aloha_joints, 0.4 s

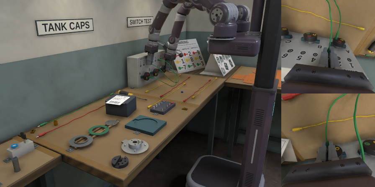R joints 0 74 -9 98 2 8 -2, 526 -186 73, 17 1 -99, 0 100 1, 10. L joints -19 53 20 69 -7 29 25, 559 34 156, 18 0 -98, -1 100 0, 10. Torso joints 836. Base. Camera -230 1371 468, 51 -79 -32, -84 -54 -2
[-0.327, 0.925, 0.346, 1.205, -0.121, 0.500, 0.436, 0.10, -0.006, 1.287, -0.166, 1.712, 0.033, 0.134, -0.030, 0.10, 0.836, 0.000, 0.000, 0.000]

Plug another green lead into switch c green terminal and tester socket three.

[-0.327, 0.920, 0.347, 1.210, -0.122, 0.500, 0.437, 0.26, -0.007, 1.285, -0.165, 1.715, 0.008, 0.125, -0.005, 0.26, 0.836, 0.000, 0.000, 0.000]
